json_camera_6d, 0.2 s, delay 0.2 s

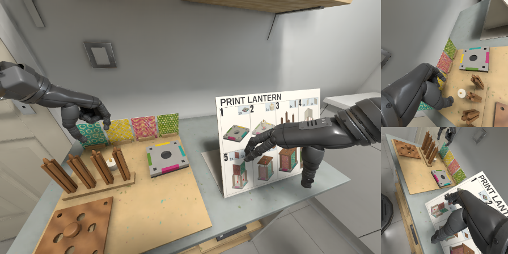R 191 94 288, -4 81 58, -82 -36 45, 96, tips 15 -12 123, 21 106 124, 4 106 125, -13 107 122, -28 104 102. L -262 12 351, -5 81 58, -44 50 -74, 30, tips 15 -14 124, 15 -76 125, 7 -43 74, -10 -41 66, -21 -40 59. Base. Head -10 21. Camera 397, 4 -81 -58
{"right": {"position": [0.191, 0.094, 0.288], "rotation": [-0.572, 0.454, -0.683, -0.819, -0.362, 0.445], "gripper": 0.096, "thumb": [0.015, -0.012, 0.123], "index": [0.021, 0.106, 0.124], "middle": [0.004, 0.106, 0.125], "ring": [-0.013, 0.107, 0.122], "little": [-0.028, 0.104, 0.102]}, "left": {"position": [-0.262, 0.012, 0.351], "rotation": [0.895, 0.291, -0.337, -0.443, 0.503, -0.742], "gripper": 0.030, "thumb": [0.015, -0.014, 0.124], "index": [0.015, -0.076, 0.125], "middle": [0.007, -0.043, 0.074], "ring": [-0.010, -0.041, 0.066], "little": [-0.021, -0.040, 0.059]}, "base": [0.000, 0.000, 0.000], "head": [-0.182, 0.370]}

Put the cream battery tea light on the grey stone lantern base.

{"right": {"position": [0.191, 0.094, 0.288], "rotation": [-0.572, 0.455, -0.683, -0.819, -0.361, 0.446], "gripper": 0.096, "thumb": [0.015, -0.012, 0.123], "index": [0.021, 0.106, 0.124], "middle": [0.004, 0.106, 0.125], "ring": [-0.013, 0.107, 0.122], "little": [-0.028, 0.104, 0.102]}, "left": {"position": [-0.269, 0.065, 0.398], "rotation": [0.765, 0.404, -0.503, -0.643, 0.417, -0.643], "gripper": 0.030, "thumb": [0.015, -0.015, 0.125], "index": [0.016, -0.078, 0.125], "middle": [0.006, -0.044, 0.075], "ring": [-0.010, -0.041, 0.066], "little": [-0.021, -0.039, 0.060]}, "base": [0.000, 0.000, 0.000], "head": [-0.182, 0.370]}
